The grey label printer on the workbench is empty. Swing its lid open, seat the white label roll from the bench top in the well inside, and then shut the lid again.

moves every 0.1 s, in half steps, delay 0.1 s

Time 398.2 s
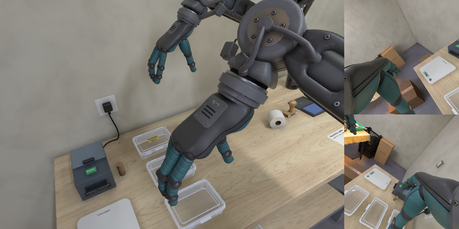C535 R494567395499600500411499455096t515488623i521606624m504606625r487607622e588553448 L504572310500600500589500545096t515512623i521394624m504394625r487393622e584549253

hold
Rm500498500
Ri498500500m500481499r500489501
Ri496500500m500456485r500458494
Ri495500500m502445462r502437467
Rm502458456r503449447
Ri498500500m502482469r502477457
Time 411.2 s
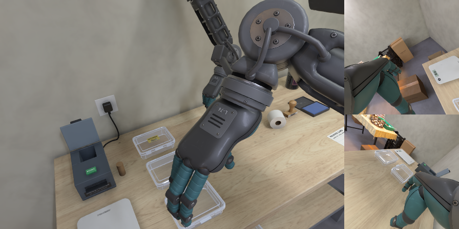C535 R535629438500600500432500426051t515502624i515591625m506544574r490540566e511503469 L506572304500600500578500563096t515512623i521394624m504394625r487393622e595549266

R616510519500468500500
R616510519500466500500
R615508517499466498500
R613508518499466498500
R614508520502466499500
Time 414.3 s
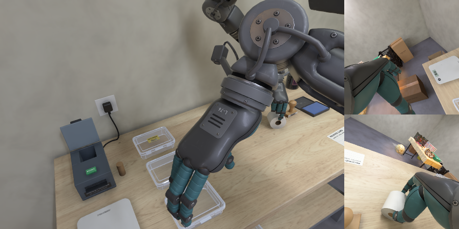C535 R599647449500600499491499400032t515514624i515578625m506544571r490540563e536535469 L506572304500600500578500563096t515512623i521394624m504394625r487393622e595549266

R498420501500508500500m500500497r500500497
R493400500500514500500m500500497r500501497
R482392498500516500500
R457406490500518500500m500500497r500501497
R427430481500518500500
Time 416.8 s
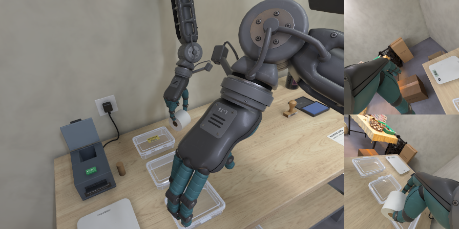C535 R487618418501600500433500426032t515515624i515578625m506545563r490543556e505486465 L506572304500600500578500563096t515512623i521394624m504394625r487393622e595549266

R390498468500516500500
R388498469498516501500
R397500472499514503500
R415500477501512502500
R430500482502510499500
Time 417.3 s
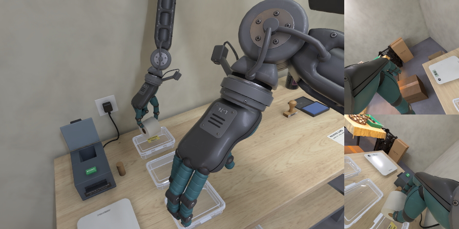C535 R460618410500600499424499435032t514515624i515578625m506545563r490543556e504494464 L506572304500600500578500563096t515512623i521394624m504394625r487393622e595549266

R436500483500510500500
R438500483501508502500
R443500483501508502500
R443500483500506500500
R440500482500508500500
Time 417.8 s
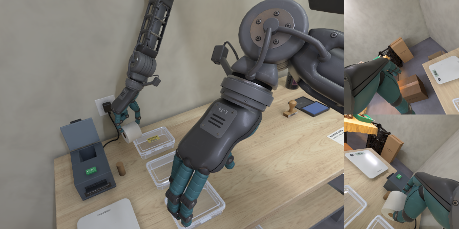C535 R445618406500600499420500441032t514515624i515578625m506545563r490543556e504503463 L506572304500600500578500563096t515512623i521394624m504394625r487393622e595549266

R423500479500510500500
R407500473502512499500e483558468
R394500467500512500500
R392500468500514500500
R394500470501514502500
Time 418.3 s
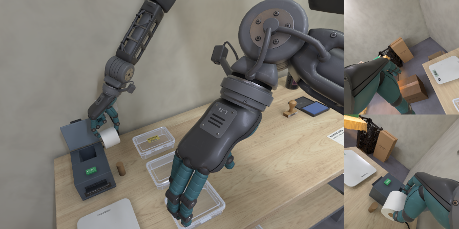C535 R423618400500600499414500449032t514515624i515578625m506545563r490543556e500517454 L506572304500600500578500563096t515512623i521394624m504394625r487393622e595549266

R402502476501512502500
R428510490501508502500
R455516508
R480514513
hold
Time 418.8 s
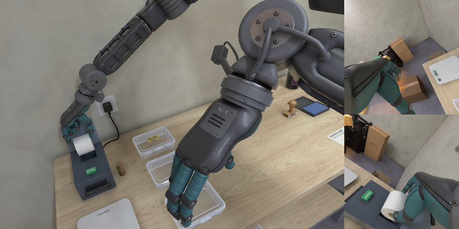C535 R405620397500600499411500455032t514515624i515578625m506545563r490543556e496526442 L506572304500600500578500563096t515512623i521394624m504394625r487393622e595549266

hold
R498498501500502500500
hold
hold
R496512505
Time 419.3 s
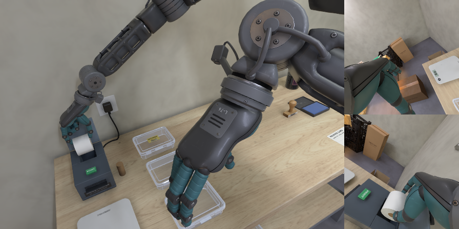C535 R404620398500600500410500456032t514515624i515578625m506545563r490543556e496526442 L506572304500600500578500563096t515512623i521394624m504394625r487393622e595549266

R494526509
R496540508498502501500
R498544504
R498550501
R499548498
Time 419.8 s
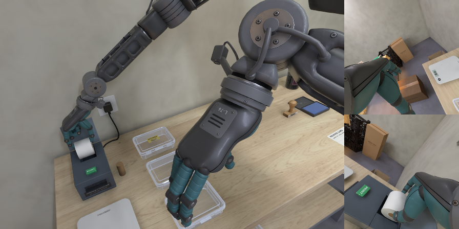C535 R403630399499600499410499457032t514515624i515578625m506545563r490543556e496533436 L506572304500600500578500563096t515512623i521394624m504394625r487393622e595549266

R499544498
R500538500t500511499i501489499
R498524501t500504500i500496500
Rt500499500i500501500
Rt500497500i500504500
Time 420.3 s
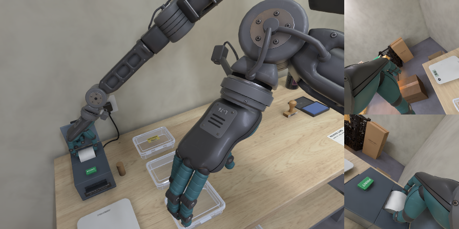C535 R403637399499600499410499457033t514513625i515578626m506545563r490543556e497539428 L506572304500600500578500563096t515512623i521394624m504394625r487393622e595549266

Rt500496500i500506500
Rt500496500i500507500m500499505r500498504
Ri500506500m500498507r500497506
Rt501497500m500499509r500497507
Rt501497500m500500506r500499505
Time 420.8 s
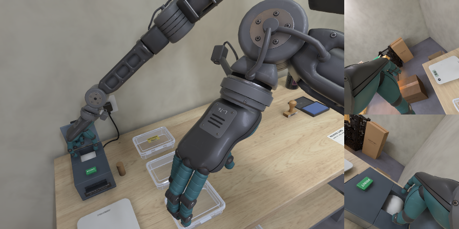C535 R403637399499600499410499457040t514510624i515585626m506543568r490541561e497539428 L506572304500600500578500563096t515512623i521394624m504394625r487393622e595549266

Ri501501500m500501504r500500504
Rt501503500i501499500
Rt501509500i501493500m500500499r500501500
Rt501515499i501487499m500500497r500500497
Rt501516499i501485499
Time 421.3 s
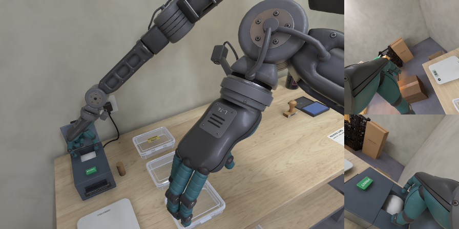C535 R403637399499600499410499457037t516512625i516583625m506544573r490541565e497539428 L506572304500600500578500563096t515512623i521394624m504394625r487393622e595549266

R503494501t500514498i500487498m500500497r500500497
R503480501t499493501i499506501m500500504r500500503
R499460503m500500504
R498468501
R500484500i500503500
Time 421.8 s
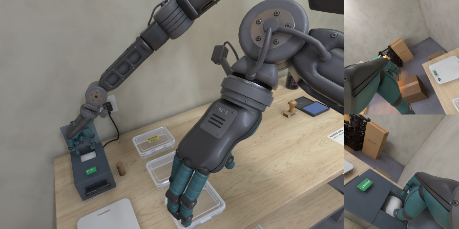C535 R403632399499600499410499457031t515515625i515579626m506544574r490540565e496535434 L506572304500600500578500563096t515512623i521394624m504394625r487393622e595549266

hold
hold
hold
R500482500
R500462500
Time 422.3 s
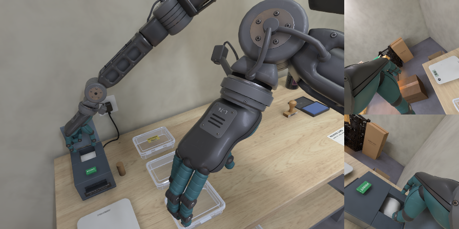C535 R403631399499600499410499457034t515513625i515581626m506544574r490541566e496534435 L506572304500600500578500563096t515512623i521394624m504394625r487393622e595549266

R499430503
R499410506
R493398522
R483406540
R468438567502498499500
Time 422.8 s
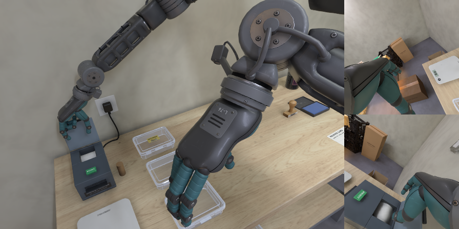C535 R402612402499600499410499457034t515513625i515581626m506544574r490541566e496520448 L506572304500600500578500563096t515512623i521394624m504394625r487393622e595549266

R459476583
R464514569
R480536542t500506500i500495500
R494544513
R500536500502500499500t500506500i500495500
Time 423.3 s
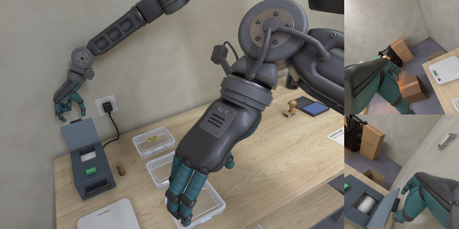C535 R395611416500600500410500456031t515516625i515578626m506544574r490541566e496525444 L506572304500600500578500563096t515512623i521394624m504394625r487393622e595549266

R502520496t500505500i500494500
Rt500505500i500494500
Rt500505500i500494500
Rt500503499i500497499
Rt501508498i501491498m500500499r500500499
